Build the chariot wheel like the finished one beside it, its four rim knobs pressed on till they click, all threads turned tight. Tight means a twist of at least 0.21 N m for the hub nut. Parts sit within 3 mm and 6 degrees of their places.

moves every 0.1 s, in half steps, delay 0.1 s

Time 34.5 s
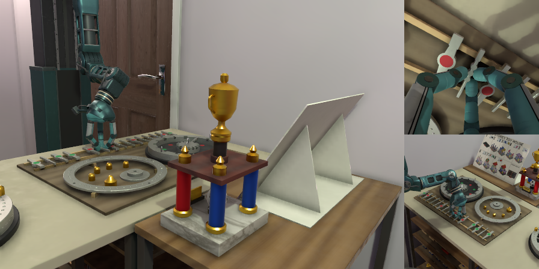C514 R417580518500600500562500579009t500485653i510506652m490506653e388512584

R528450498500484500500
R553446497500470500500
R581452494500454500500
R601468495502442501500i498498500m502498499
R613484494502436501500i498498500m502497499
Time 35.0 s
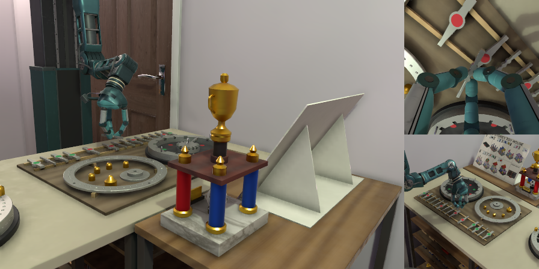C514 R430567518500600499540501592009t500485653i510506652m490506653e390512582

R613494494501436498500i498498499m502497499
R613498494501436498500i498497499m502497499
R611500493499436497500i498497499m502497499
R604500494499440497500i499498499m502497499
R592502495500446500500i499498498m502497498
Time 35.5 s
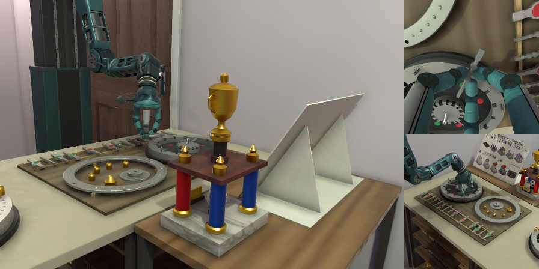C514 R459566516500600500483500599009t500485653i510506653m490506653e403509574

R576510496500456500500i499498498m502497498
R557520497499468497500i498497499m501497499
R530528499499482497500i498498499m501497498
R509528500i498498499m501497499
R500518500501500498500i498498499m502497499
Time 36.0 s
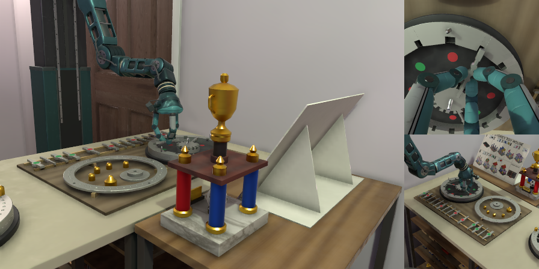C514 R474571515499600499454500589009t500485653i510506653m490506653e413505569

Ri499498499m502497499
Ri499498499m502497499
Ri498498499m502497499
Ri498498499m502497499
R499502502496506500500i498498499m502497499
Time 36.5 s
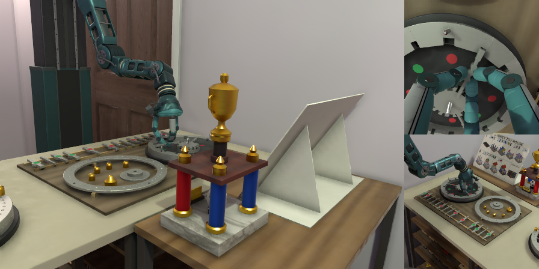C514 R474572515500600500455500589009t500485653i510506653m490506653e413505569

R501502503491510500500i498498499m502497499
R501502503494508499500i498498499m502497498
R502504501i498498499m502497498
R500508500i498498499m501497498
R500508500i498498499m501497499
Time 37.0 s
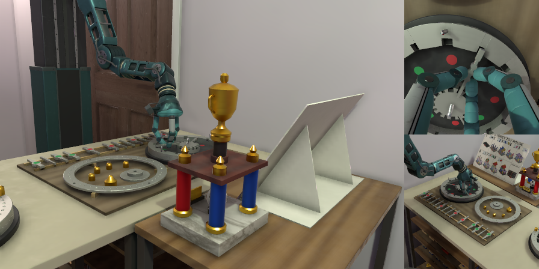C514 R474573516501600496459504591009t500485653i510506653m490506653e413505570

R500508500i498498499m501497499
R500508500i498498499m502497499
R500506500i498498499m502497499
Ri498498499m502497499
Ri498498499m502497499
